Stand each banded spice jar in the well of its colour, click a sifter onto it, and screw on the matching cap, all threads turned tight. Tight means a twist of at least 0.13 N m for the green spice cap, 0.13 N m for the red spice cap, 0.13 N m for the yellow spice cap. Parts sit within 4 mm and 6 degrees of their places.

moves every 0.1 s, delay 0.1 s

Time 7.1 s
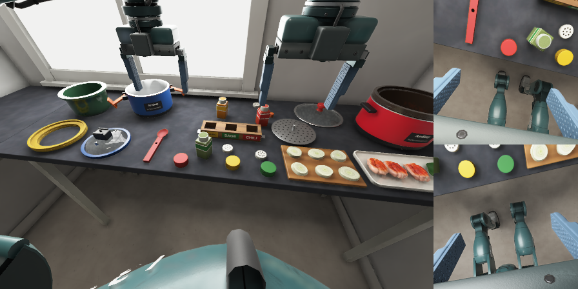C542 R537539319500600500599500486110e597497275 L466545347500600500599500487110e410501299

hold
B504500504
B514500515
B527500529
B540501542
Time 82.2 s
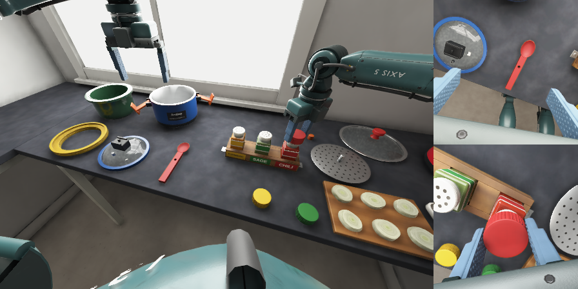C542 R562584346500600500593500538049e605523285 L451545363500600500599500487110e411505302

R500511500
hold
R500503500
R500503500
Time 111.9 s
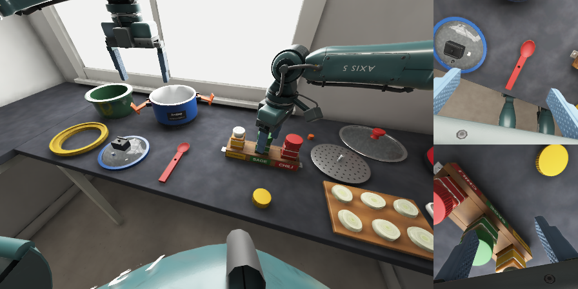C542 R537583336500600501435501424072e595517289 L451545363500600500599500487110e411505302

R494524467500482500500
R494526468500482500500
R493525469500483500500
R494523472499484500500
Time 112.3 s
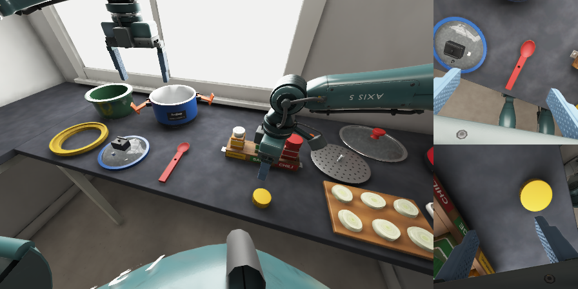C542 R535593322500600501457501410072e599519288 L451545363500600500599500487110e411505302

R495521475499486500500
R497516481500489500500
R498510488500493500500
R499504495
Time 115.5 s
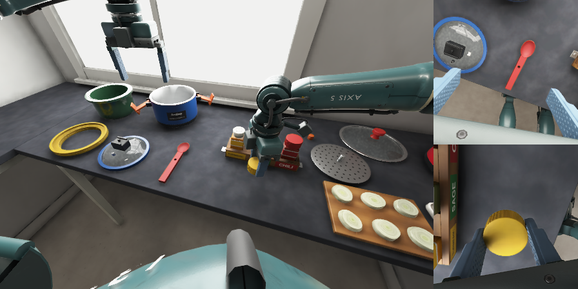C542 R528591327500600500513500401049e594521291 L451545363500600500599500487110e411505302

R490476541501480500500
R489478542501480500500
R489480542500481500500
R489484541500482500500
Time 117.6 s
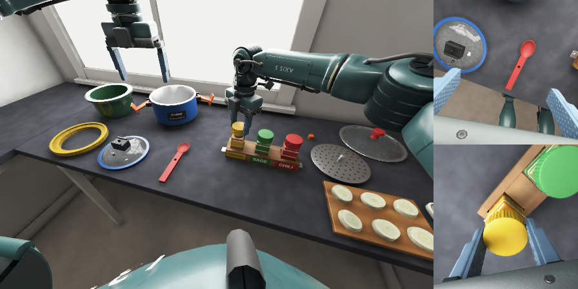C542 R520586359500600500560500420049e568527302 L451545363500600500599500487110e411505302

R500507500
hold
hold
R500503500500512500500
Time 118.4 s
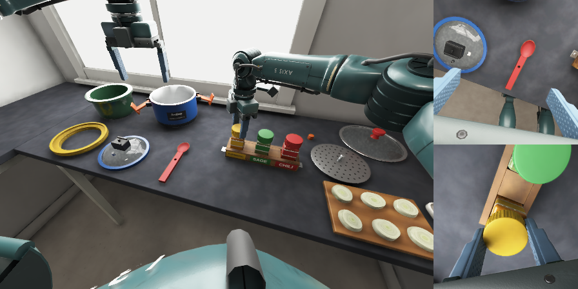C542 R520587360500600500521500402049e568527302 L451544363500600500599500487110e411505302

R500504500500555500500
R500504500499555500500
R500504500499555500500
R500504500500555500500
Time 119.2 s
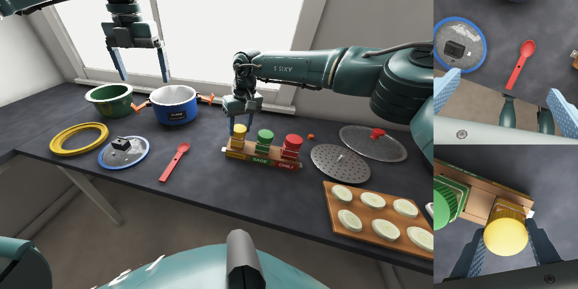C542 R520588360500600500402500480049e567523301 L451545363500600500599500487110e411505302

R500504500499555500500
R500504500499555500500
R500504500499555500500
R500504500500555500500
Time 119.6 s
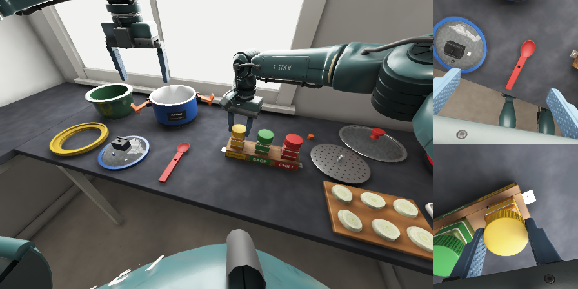C542 R520588360500600500417500556049e565521301 L451545363500600500599500487110e411505302

R500504500500555500500
R500504500499555500500
R500504500499555500500
R500504499499555499500
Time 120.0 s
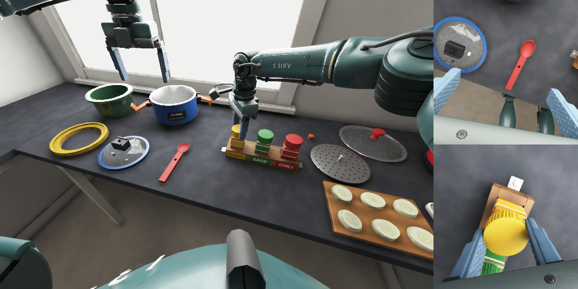C542 R520588360500600500482500598049e564519300 L451545363500600500599500487110e411505302

R500504499499553499500e492492498
R500504499499544500500
R500504499499533500500
R500504499499519500500
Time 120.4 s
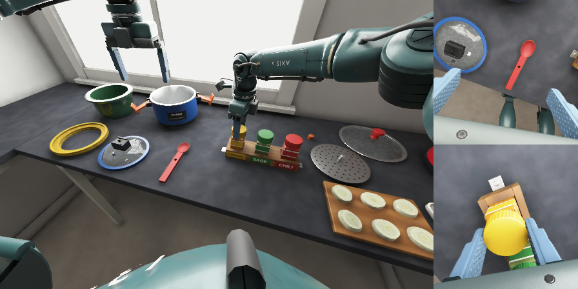C542 R520588360500600501549499587049e562515300 L451545363500600500599500487110e411505302

hold
hold
R500504499499500500511
hold
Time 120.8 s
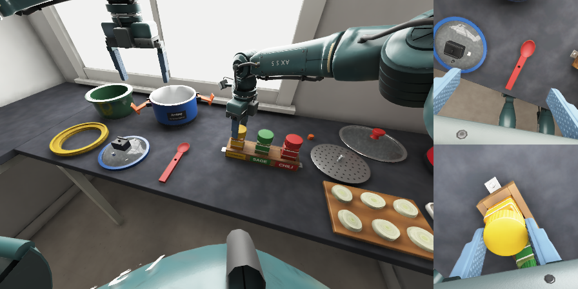C542 R520588360500600501558499582049e562515299 L451545363500600500599500487110e411505302

hold
hold
R500499500500498500500
R500499501500488500500
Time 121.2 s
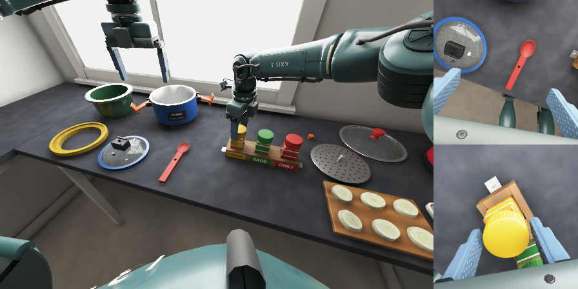C542 R520589359500600500557500582060e562515299 L451545363500600500599500487110e411505302

R500499501500475500500
R500499501500461500500
R500498501500451500500
R500499500500446500500
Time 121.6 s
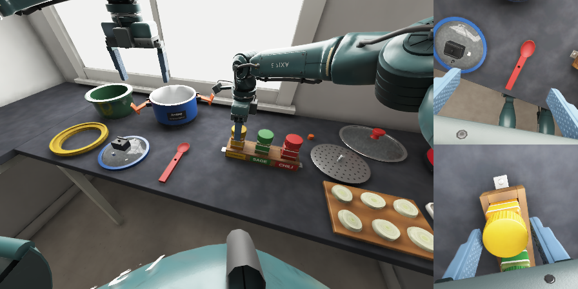C542 R520588360500600500518500598060e562517300 L451545363500600500599500487110e411505302

R500500500500446501500
R500500500500446501500
R500500500501446500500
R499500500501446500500
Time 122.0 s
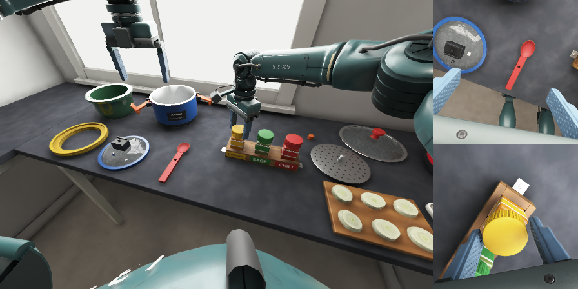C542 R520588360500600500442500582060e564520301 L451545363500600500599500487110e411505302

R500500500500446500500
R500500500500446500500
R500500500500446501500
R500500500500445501500e502502500
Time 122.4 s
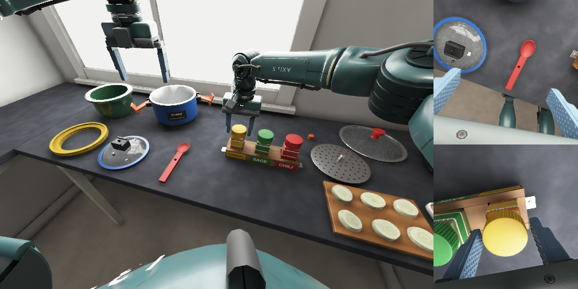C542 R520588360500600500401500517060e566523301 L451545363500600500599500487110e411505302

R500500500500445500500
R500500500501445500500
R500500500501445500500
R500500501500446500500
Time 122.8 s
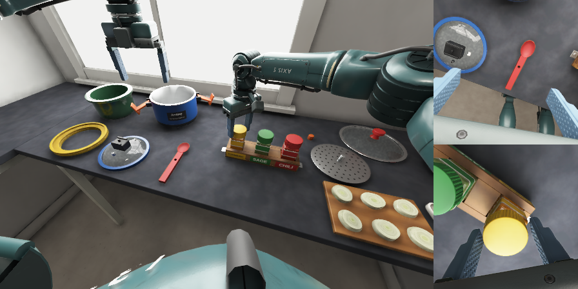C542 R520588360500600500420500440060e567524301 L451545363500600500599500487110e411505302

R500500500500446500500
R500500500500446500500
R500500500500446501500
R500500500500446500500
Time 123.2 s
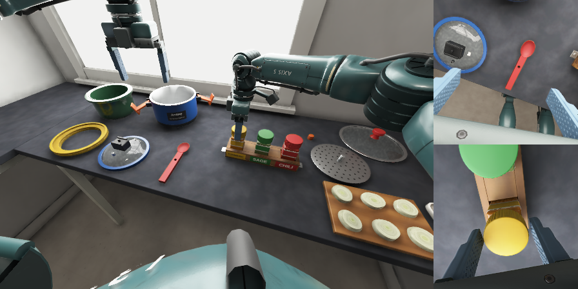C542 R520588360500600500486500401060e567526302 L451545363500600500599500487110e411505302

R500500500500447500500
R500500500500456500500
R500500500500467500500
R500500500500482500500
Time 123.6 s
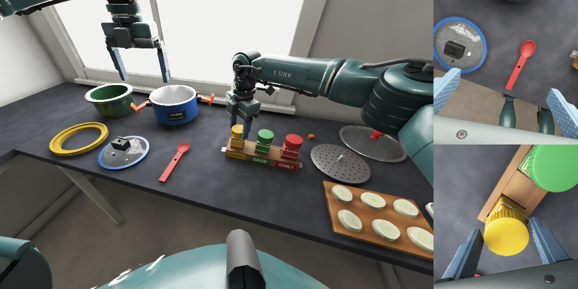C542 R520588360500600500553500415060e568529302 L451545363500600500599500487110e411505302

hold
hold
R500500500500501500483
hold
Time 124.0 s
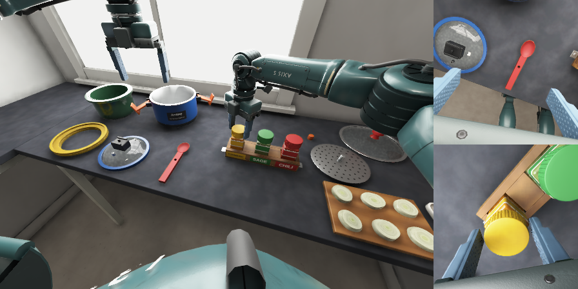C542 R520588360500600500561500421059e568529302 L451545363500600500599500487110e411505302

hold
hold
R500500500500502500500
R500500500500512500493
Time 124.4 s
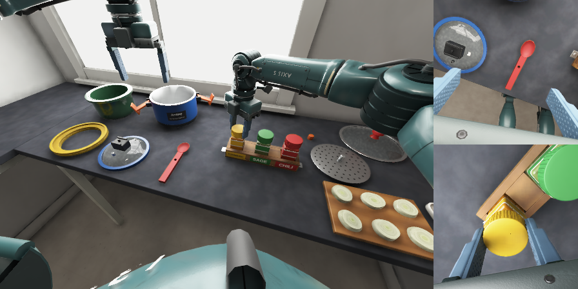C542 R520588360500600500560500420049e568529302 L451545363500600500599500487110e411505302

R500500500500525500504e499495499
R500501500500539500500
R500501500500549500500
R500501500500553500500
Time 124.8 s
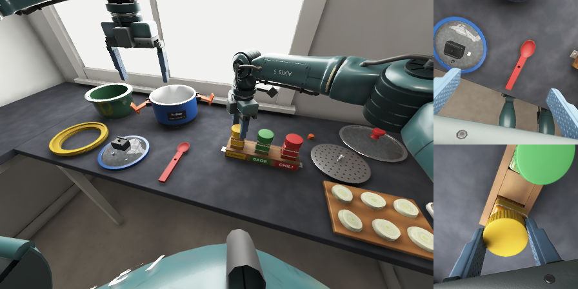C542 R520588360500600500521500402049e568527302 L451545363500600500599500487110e411505302

R499501500500554500500
R499501500500554500500
R499501500499554500500
R499501500499554501500
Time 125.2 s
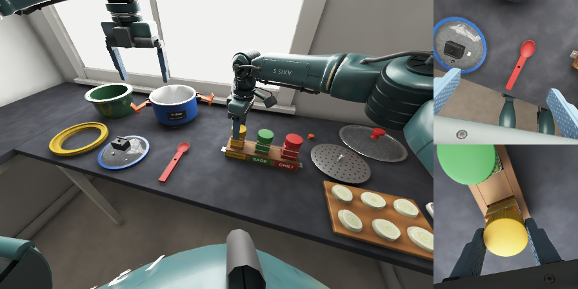C542 R520588360501600500446501416049e567526302 L451544363500600500599500487110e411505302

R499502500500554500500e497493499
R499502500500554500500
R499502500500554500500
R499502500500554501500
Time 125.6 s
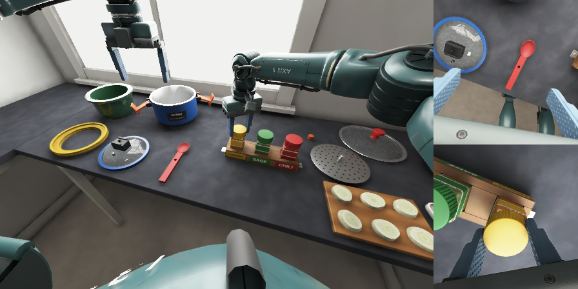C542 R520588360501600500402501479049e566524302 L451545363500600500599500487110e411505302

R499502500500553501500
R499502500500554501500
R499502500500554501500
R499503501500554501500
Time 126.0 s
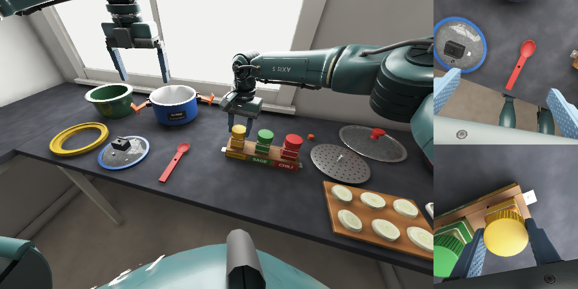C542 R520589360501600500416500555049e565522301 L451545363500600500599500487110e411505302

R499503501500552500500
R499503501500544500500
R500503501500535501500e497495499
R500503501500530501500
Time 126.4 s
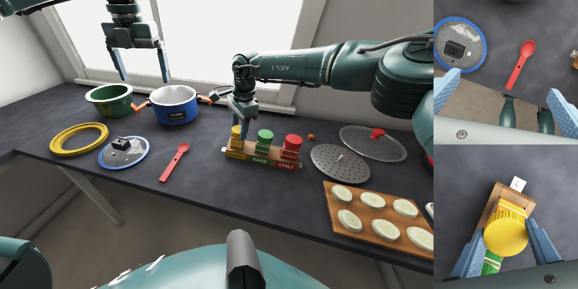C542 R520589360501600500470500595049e564520301 L451545363500600500599500487110e411505302

R499503500500527500500
R499502500500519499500
hold
hold
